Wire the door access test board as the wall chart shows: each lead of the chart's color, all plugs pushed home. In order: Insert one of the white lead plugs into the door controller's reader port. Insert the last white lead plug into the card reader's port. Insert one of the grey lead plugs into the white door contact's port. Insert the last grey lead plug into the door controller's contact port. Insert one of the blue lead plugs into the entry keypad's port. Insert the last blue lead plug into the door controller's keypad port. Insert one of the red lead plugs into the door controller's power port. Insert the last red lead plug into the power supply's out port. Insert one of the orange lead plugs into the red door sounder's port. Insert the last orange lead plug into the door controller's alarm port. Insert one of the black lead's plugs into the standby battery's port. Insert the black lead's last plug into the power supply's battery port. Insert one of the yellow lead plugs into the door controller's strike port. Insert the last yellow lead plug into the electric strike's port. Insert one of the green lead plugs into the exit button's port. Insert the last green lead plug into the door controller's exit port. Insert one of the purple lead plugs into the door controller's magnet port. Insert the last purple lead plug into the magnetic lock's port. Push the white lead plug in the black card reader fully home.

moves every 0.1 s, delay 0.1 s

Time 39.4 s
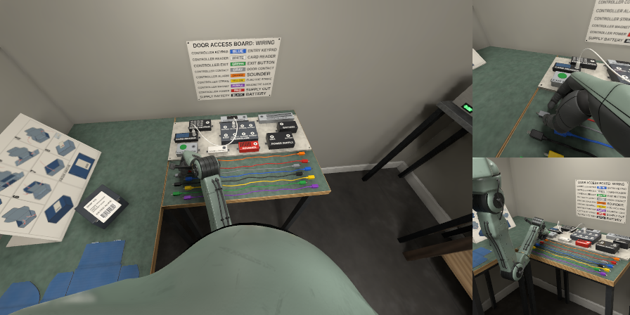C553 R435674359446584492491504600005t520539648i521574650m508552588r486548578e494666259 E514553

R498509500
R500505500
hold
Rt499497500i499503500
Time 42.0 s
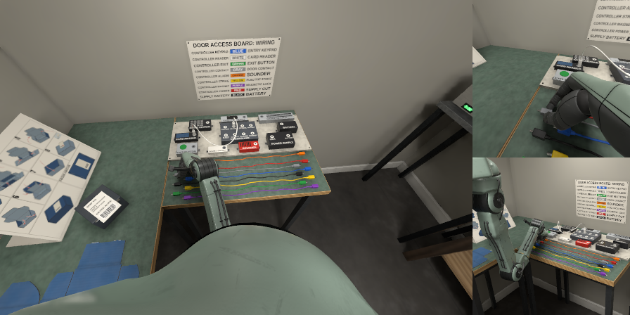C553 R434674358446584492491504600000t520542649i522569650m508553577r486550569e494666259 E514553

R500491500t501510497i501491497r500502498
R500496500r500501499
hold
hold
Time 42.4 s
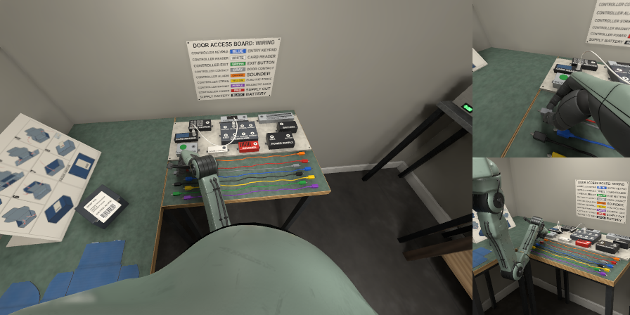C553 R434671358446584492491503600001t520542649i521570650m508554576r486552567e494665261 E514553

R501485500500500499500
R501470501500499497500
R502465502502498491500t502512496i502488496
R503468504504497485500t502514496i502486496
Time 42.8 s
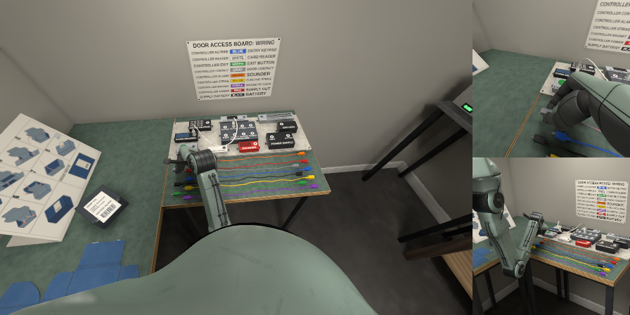C553 R435661359452587493491503600001t520542649i521569650m508554576r486552567e491664268 E514553

R507473508505497483500t502516495i503484495
R513478512505497482500t502518495i503483494
R518483515505497482500t502516495i503484494
R520487517505496482500t502518494i502483493
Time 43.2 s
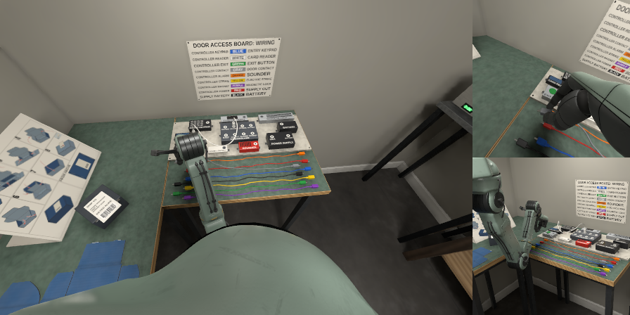C553 R440652363473596498487498599000t520542649i522569651m508554575r486552567e486660277 E514553

R520490517506496481500t503520493i503481492
R521492517506497481500
R521492517505497482500t503520493i504480492
R521493517505497482500
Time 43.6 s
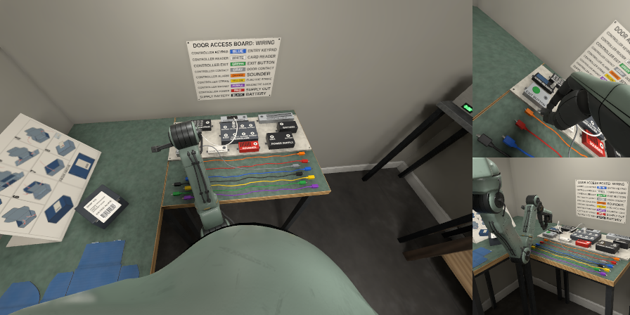C553 R452647372504600506480495598000t520543649i522569650m508554575r486552567e482656287 E514553

R521494517506497482500
R521494517506497482500
R521494517506497481500
R521494517506497481500
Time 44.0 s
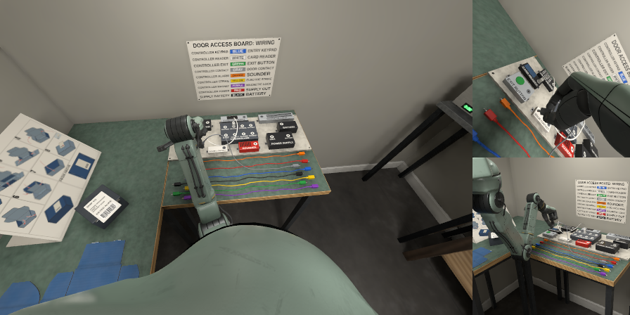C553 R461645379527595514474494596000t520543649i523569650m508554575r486552567e480654289 E514553

R521496517506497482500
R521498517506497482500
R522502517506497482500
R521506517506497482500
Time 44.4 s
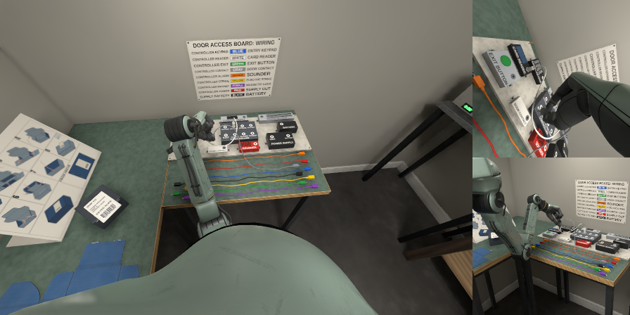C553 R473643388554581524468494594000t520543649i523569650m508554575r486552567e480654289 E514553

R516516513506497482500
R511526508506497482500
R506532504506497484500t504520493
R502533502505497487500
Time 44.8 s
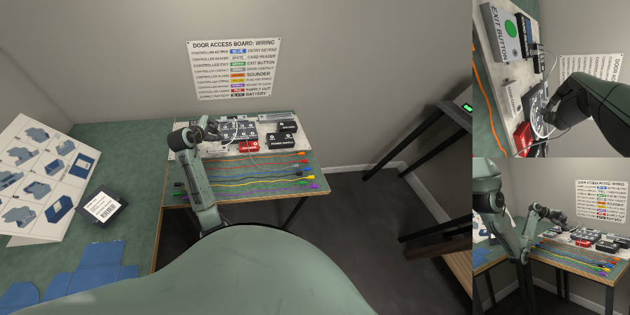C553 R480652392572562532463496593000t520543649i523569650m508554575r486552567e482659280 E514553

R501530501503498492500
R500525500
R500515499t501517494i501483494
R500506500t500512496i500488496
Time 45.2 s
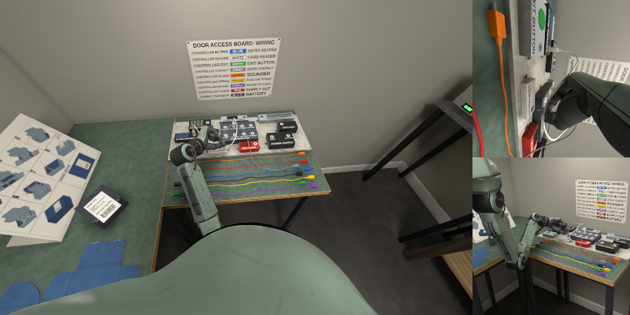C553 R480662393576556534461497592000t520543649i523569650m508554575r486552567e484661275 E514553

R500502500t500510497i500490497
hold
hold
hold
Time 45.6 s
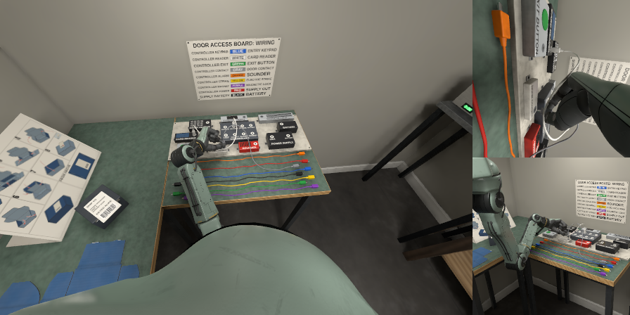C553 R480662393576556534461497592001t519542649i521570651m508554575r486552567e484661275 E514553

hold
R500502499504500502500
R501505498507500503500
R501506498t501511497i502488496
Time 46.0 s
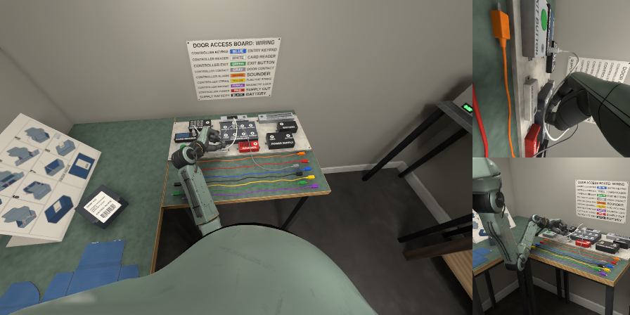C553 R480663392574556537461491592001t519542649i521570651m508554575r486552567e486662272 E514553

R500505499502500500500i502489496
R500505500
R501505500
R501504499i502488497
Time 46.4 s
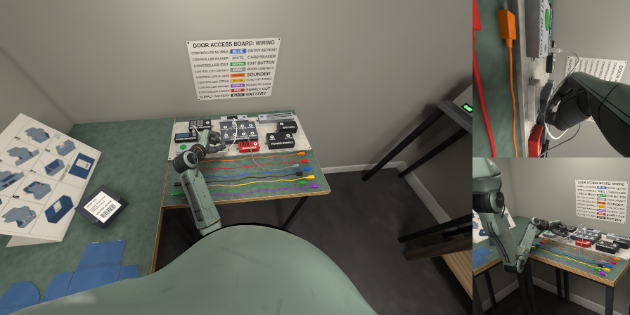C553 R480665393574555538461489591000t518542649i522570650m508554575r486552567e486663271 E514553

R502504499t502513496i502486496
Rt503515495i503483494
Rt503517494i503481493
Rt503519494i504479493
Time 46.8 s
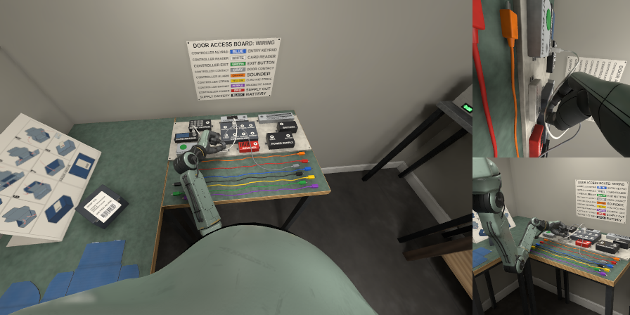C553 R480665392574555539461489591000t518543648i522570651m508554575r486552567e487663270 E514553

Rt503521493i504478492
Rt503524491i504475490
R501504500t504525490i504471488
R502505500t504526490
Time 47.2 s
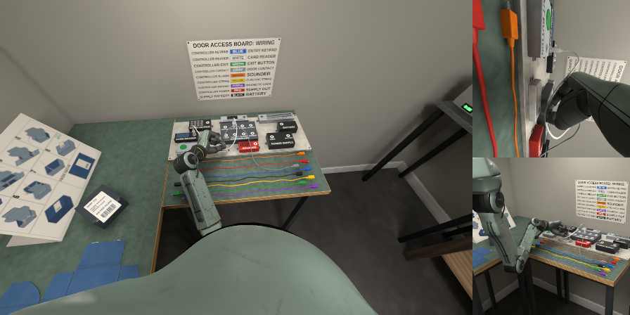C553 R480665393574555539461489591000t518545648i521571651m508554575r486552567e487663270 E514553

R502505499
R503507499
R503508499
R504509498
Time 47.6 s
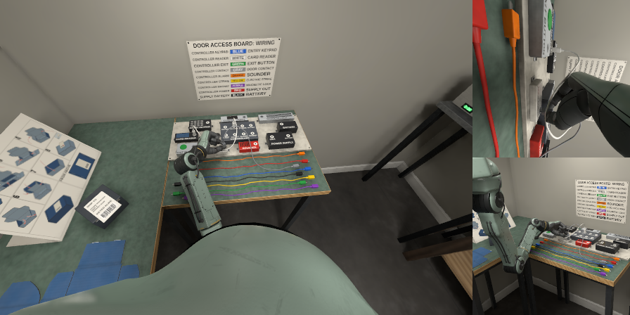C553 R480666393574554539461488591000t517545648i521571651m508554575r486552567e487663270 E514553

R504511498
R505513499
hold
hold
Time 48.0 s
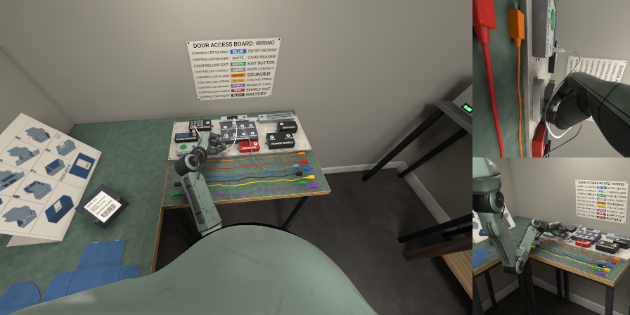C553 R481667392574554540461488591000t517545648i521571651m508554575r486552567e487663269 E514553

R502505500
R500502500t504519493i504476491m500500502r500499502
R500502500t503505498i502491496m500497505r500497507
Rt502492500i500504499m500499511r500498509
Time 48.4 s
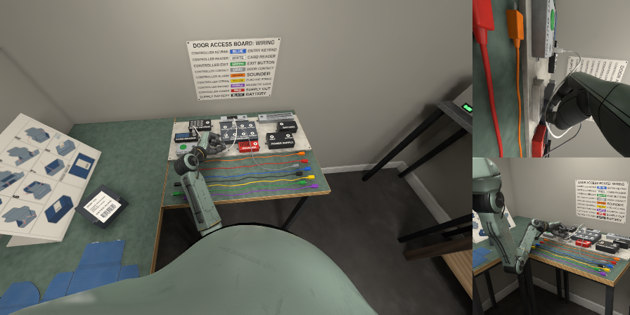C553 R480667392574555539461488591000t518544648i521571651m508553577r486550570e487663269 E514553

Rt502490500i499507499m500499511r500500508
Rt502489501i499507500m500501508r500499507
Rt500494501m500500503r500499504
R499498500t500499500i500501500m500500502
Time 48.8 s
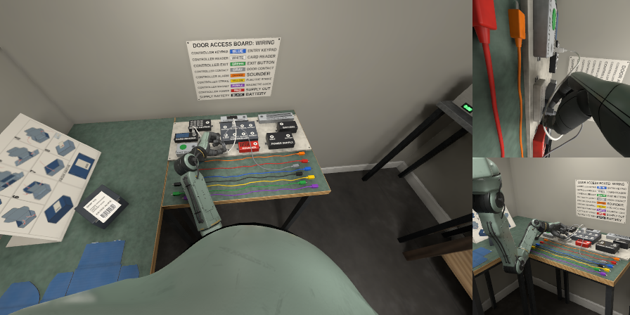C553 R480668392574555538461489591013t520534649i520579650m508552589r487548579e487663269 E514553

R496489498
R492479496i500499500
R492466495499501500500
R495457494499502500500
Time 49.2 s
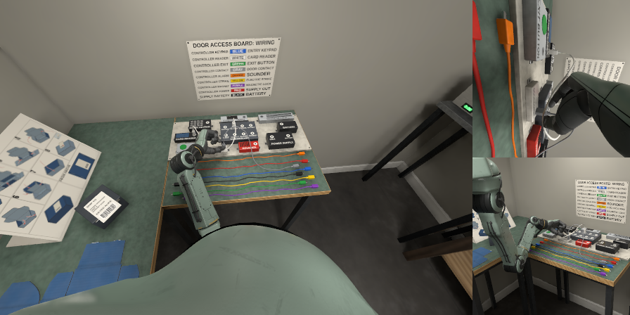C553 R478659391574555538461490592011t520535648i521578650m508552590r487548580e485662272 E514553

R501452495498503500500
R510450496498503500500
R524456495498504500500
R537465492498504500500
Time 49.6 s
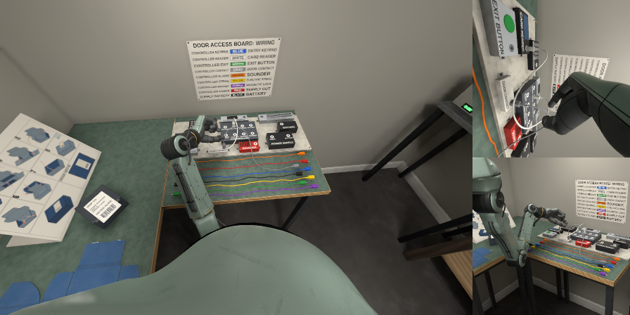C553 R480640388575556534464491593011t520535648i521578650m508552590r487548580e481659279 E514553

R546476489498504500500
R550485488498503500500
R551492488498503499500
R551498488498504499500
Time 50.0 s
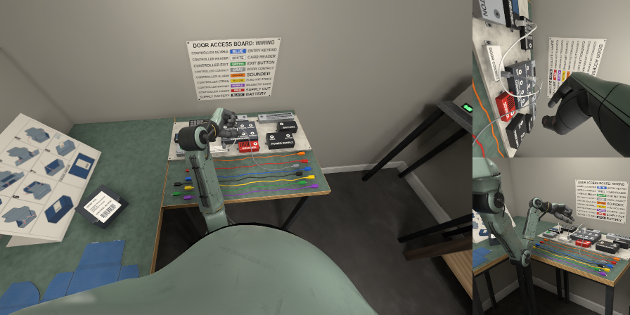C553 R504631383577557529469494595011t520535648i521578650m508552590r487548580e488659282 E514553

R551506488498504500500
R549513488498504500500
R546521489498504499500
R543528489498503499500
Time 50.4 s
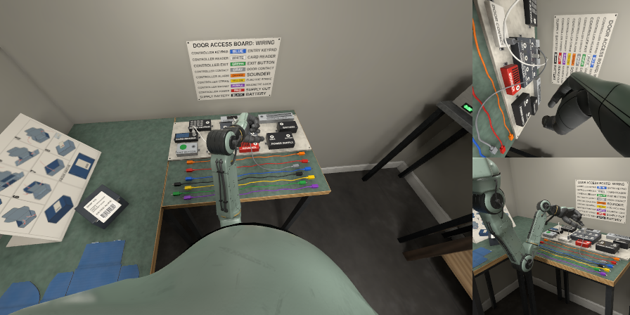C553 R525636377578558522474497597011t520535648i521578650m508552590r487548580e496662276 E514553

R541532490498503500500
R540534490498503500500
R540535490498503499500
R539536491499503499500
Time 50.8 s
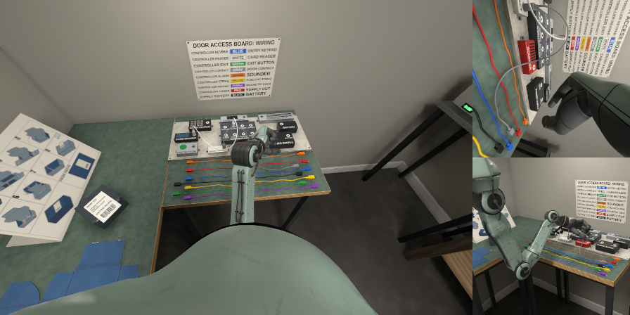C553 R544651372579558517479501598011t520535648i521578650m508552590r487548580e501665265 E514553

R535535492499503500500
R531534493498503500500
R523530496
R514525499
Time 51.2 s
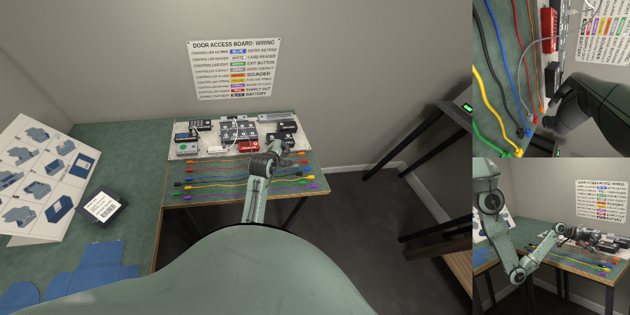C553 R558666369580559512483503598011t520535648i521578650m508552590r487548580e503666258 E514553

R506515500
R502506500
hold
R500501500
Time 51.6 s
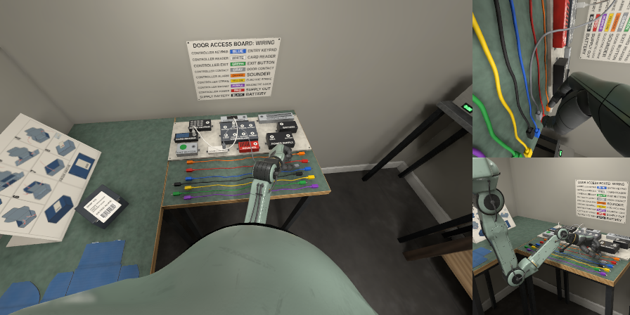C553 R559670369580559512483503598011t520535648i521578650m508552590r487548580e503666256 E514553

hold
hold
R507505501500501499500t500501500i500498500
R514510502501501499500t500502500i500497500
R513511502501501499500t500506499i501493498m500500498r500500498
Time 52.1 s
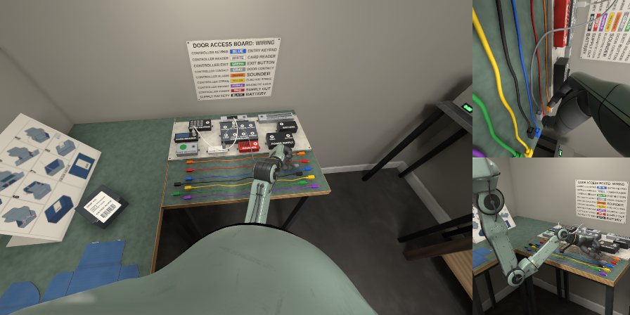C553 R562672369581558512483503599010t520535648i521577650m508552590r487548580e503666256 E514553

R509511501t500499500i500499500m500501500r500500501
R505509501t500499500i500502500r500500501
R503508501t500498501r500500501
R502505500
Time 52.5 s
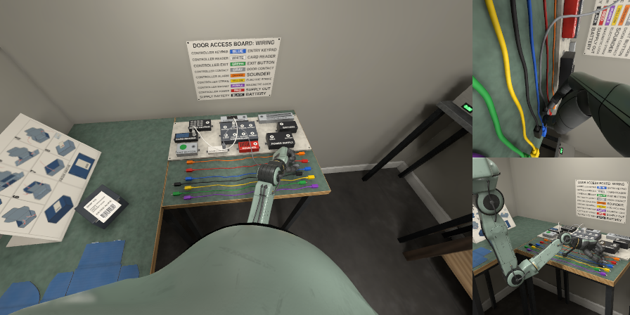C553 R565676370581557512484502599009t520536648i521575650m508553589r487548580e503666256 E514553

hold
hold
hold
R501503500t500504500i500498500
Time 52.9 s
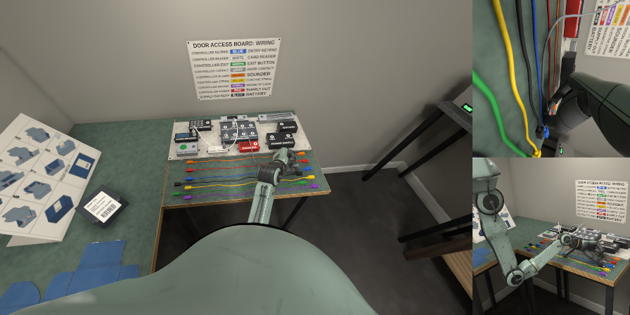C553 R565677370581557512484502599009t519536649i521576650m508553590r487548580e503666256 E514553

R501504500t500506500i500497500
hold
Rt501506500i500496501
Rt501506500i500496500
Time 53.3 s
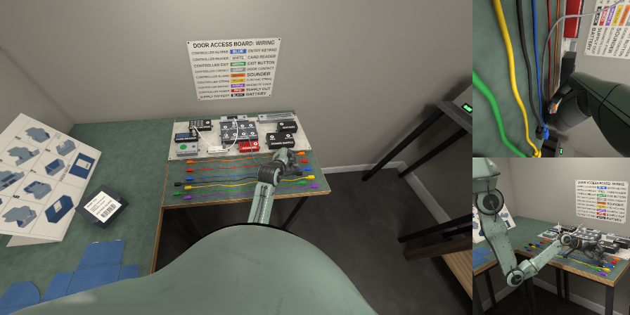C553 R565677370581557512484502599004t518540649i521575650m508553590r487548580e503666256 E514553

Rt501506500i501494500
Rt501502499i501496499
R501503499t502509497i502489497m500499499r500500499
R501498499t502517494i503481494m500499496r500500496
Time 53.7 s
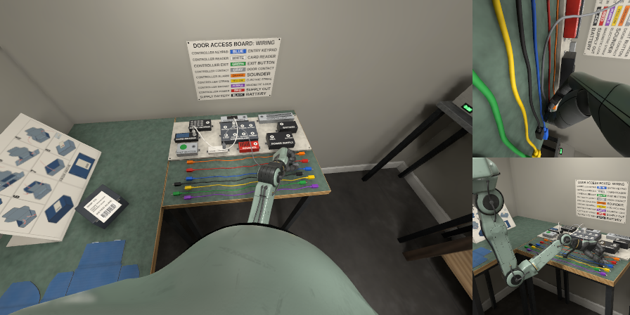C553 R565677370581557512484502599001t518543649i521573651m508553590r487548580e503666256 E514553

R501492499t503522493i504476492
R501486500t502518494i503481493m500500496r500500496
R500486500t502513496i502487496m500500496r500500497
R500492500t502511497i502489497m500500496r500500497
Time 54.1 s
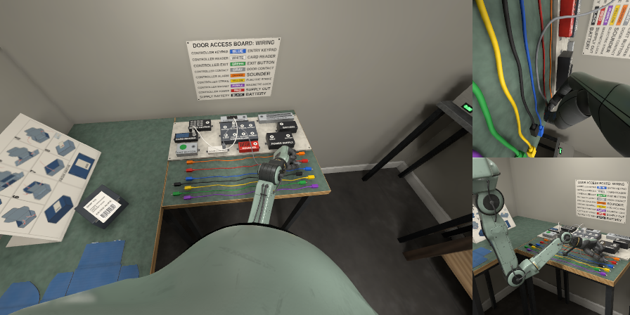C553 R566672370581557512484502599000t518544649i521571651m508552584r487549575e504666257 E514553

R500496500m500500496r500500497
Rm500500496r500501497
Rm500500496r500501497
hold
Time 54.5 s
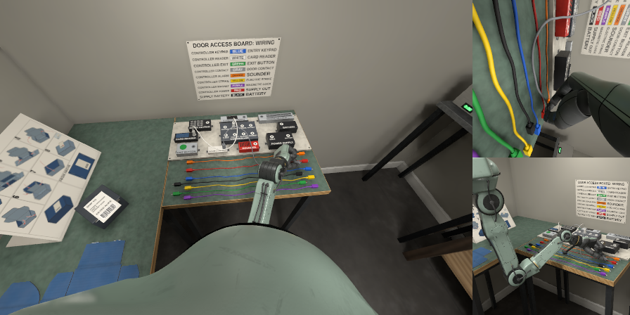C553 R566671369581557512484502599000t519544649i522571651m508553579r487549571e504666257 E514553

Rm500501497r500501497
R500498502
R498489511500500501500
R497478519500501504500m500501499r500502499
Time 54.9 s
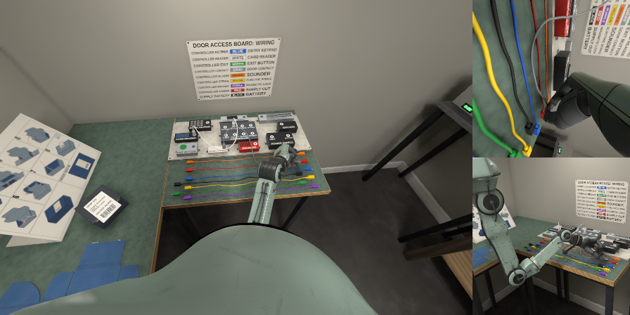C553 R565669372581558512484502599000t519544649i522571651m508554576r486550568e504666260 E514553

R496468519499501510500i502487496
R495462515498501516500t502511497i502488496
R494458511497501519500t502513496i502486495
R493457508497501520500t502515495i502485495
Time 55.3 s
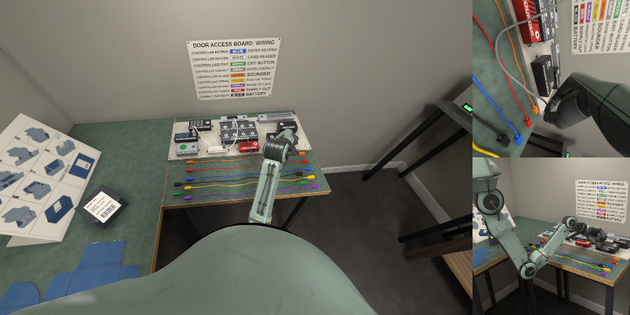C553 R563656378570571510485501599000t519543649i522571651m508554576r486552567e509662273 E514553

R490459508498501520500t502517494i502483494
R485463510498501519500t503519494i503481494
R478471513497501519500t503520493i503479492
R472480516497501520500t503521493
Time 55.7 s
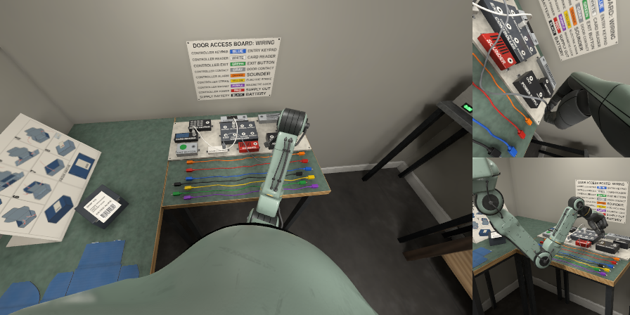C553 R556640382547588507486500599000t518544649i522571651m508554576r486552567e517652293 E514553

R469491519498501520500i503478492
R467500520498501519500i504479492
R467505519497501519500
R467506519498501520500
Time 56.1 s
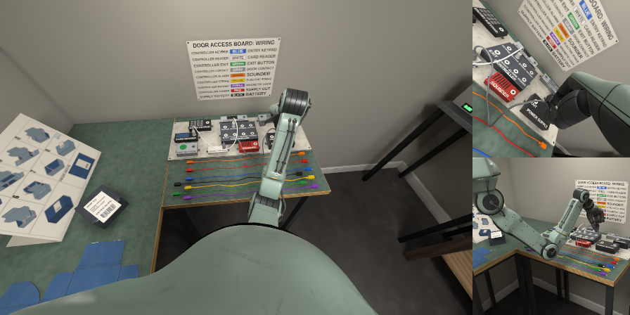C553 R539638391516599502487500599000t518544649i522571651m508554576r486552567e520643305 E514553

R468508519499501520500
R468508519499501519500
R467508519498501519500
R467509520498501520500
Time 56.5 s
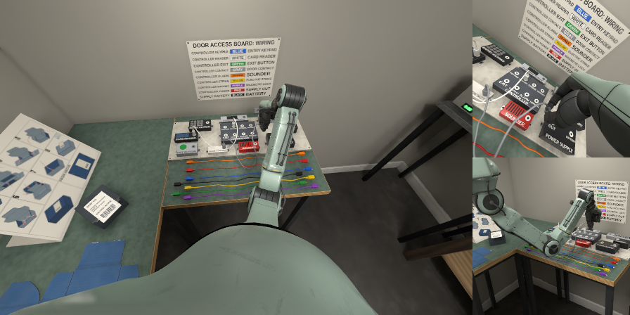C553 R523641399487599498489500599000t518544649i523571651m508554576r486552567e520641309 E514553

R467509520499501520500
R468510519499502519500t505521493
R468510519499502519500
R468512519499501519500
